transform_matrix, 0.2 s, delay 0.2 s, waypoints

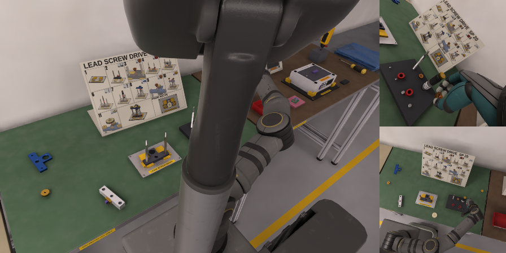R 431 -408 127, 0 -1 -100, 97 26 0, 11, tips 13 27 104, 20 51 105, 5 51 105. Base. Camera -170 282 788, 57 -49 -66, -59 -80 9
matrix: -0.258 0.966 0.003 0.431 0.966 0.258 -0.007 -0.408 -0.007 0.002 -1.000 0.127; gripper: 0.011; thumb: 0.013 0.027 0.104; index: 0.020 0.051 0.105; middle: 0.005 0.051 0.105
base: 0.000 0.000 0.000

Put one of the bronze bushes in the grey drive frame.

matrix: -0.268 0.964 0.000 0.432 0.964 0.268 0.004 -0.408 0.004 0.001 -1.000 0.132; gripper: 0.000; thumb: 0.014 0.036 0.102; index: 0.019 0.047 0.103; middle: 0.005 0.045 0.103
base: 0.000 0.000 -0.001
